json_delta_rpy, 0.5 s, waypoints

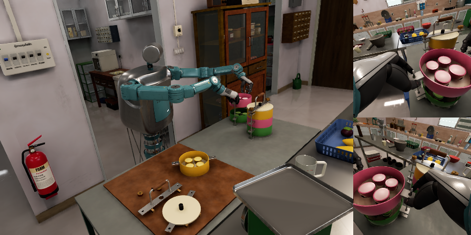R 614 181 167, 5 49 -87, 99 -11 0, 9, tips 15 30 124, 15 63 125, 7 45 63. L 634 382 167, -6 -50 -86, -99 11 0, 9, tips 16 -30 124, 17 -63 125, 6 -45 63. Base. Camera 1061 -1262 714, -50 78 -38, 86 50 -11

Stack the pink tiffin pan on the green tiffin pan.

{"right": {"position": {"x": -0.8, "y": 0.4, "z": -57.2}, "grip": 0.00, "thumb": {"thumb_x": 2.0, "thumb_y": 20.8, "thumb_z": -7.0}, "index": {"index_x": 3.3, "index_y": -19.7, "index_z": -7.6}, "middle": {"middle_x": -0.1, "middle_y": -0.4, "middle_z": 0.2}}, "left": {"position": {"x": -0.4, "y": -0.4, "z": -56.1}, "grip": 0.00, "thumb": {"thumb_x": 2.5, "thumb_y": -18.9, "thumb_z": -6.1}, "index": {"index_x": 2.0, "index_y": 18.0, "index_z": -6.3}, "middle": {"middle_x": 0.0, "middle_y": -0.1, "middle_z": 0.0}}, "base": {"forward": 0.0, "left": -0.1, "turn_left": 0.0}}
